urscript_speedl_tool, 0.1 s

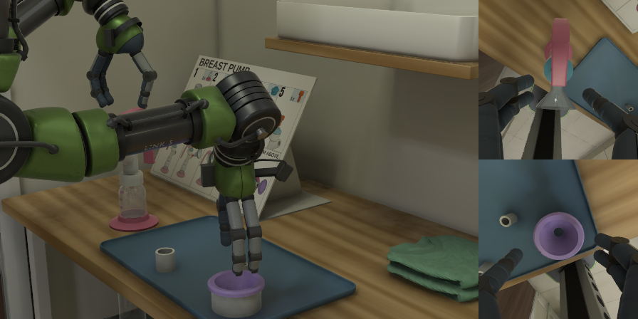R -15 439 1081, 0 100 0, 27 0 -96, 88, tips 0 -54 146, 12 52 146, -12 52 147. L -220 286 1450, 0 100 0, 92 0 -39, 60, tips 0 39 145, 12 -38 147, -12 -38 146. Base. Camera 1334, -1 27 96, 100 2 0

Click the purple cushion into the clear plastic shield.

speedl(in_tool([-0.001, 0.001, 0.094, 0.00, 0.00, 0.00]), a=5) # right
rq_move(76) # right
set_thumb([0.000, 0.000, 0.000]) # right
set_index([0.000, 0.000, 0.000]) # right
set_middle([0.000, 0.000, 0.000]) # right
speedl(in_tool([0.000, 0.000, 0.000, 0.00, 0.00, 0.00]), a=5) # left
rq_move(133) # left
set_thumb([0.000, 0.000, 0.000]) # left
set_index([0.000, 0.000, 0.000]) # left
set_middle([0.000, 0.000, 0.000]) # left
set_base([0.000, 0.000, 0.00])
